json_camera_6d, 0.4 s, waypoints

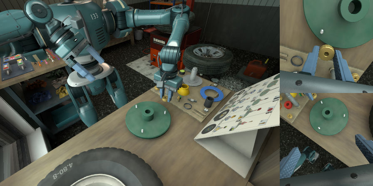R -159 -91 476, 59 62 52, -5 67 -74, 110. L 120 19 605, 6 75 66, -74 -41 53, 29. Base. Camera 526, -6 -75 -66
{"right": {"position": [-0.159, -0.091, 0.476], "rotation": [0.808, -0.411, -0.422, -0.048, 0.668, -0.742], "gripper": 0.110}, "left": {"position": [0.120, 0.019, 0.605], "rotation": [-0.666, 0.523, -0.532, -0.744, -0.412, 0.526], "gripper": 0.029}, "base": [0.000, 0.000, 0.000]}

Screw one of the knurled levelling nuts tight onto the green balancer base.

{"right": {"position": [-0.160, -0.091, 0.475], "rotation": [0.808, -0.411, -0.423, -0.048, 0.669, -0.742], "gripper": 0.110}, "left": {"position": [0.122, 0.052, 0.600], "rotation": [-0.599, 0.557, -0.575, -0.799, -0.361, 0.481], "gripper": 0.025}, "base": [0.000, 0.000, 0.000]}
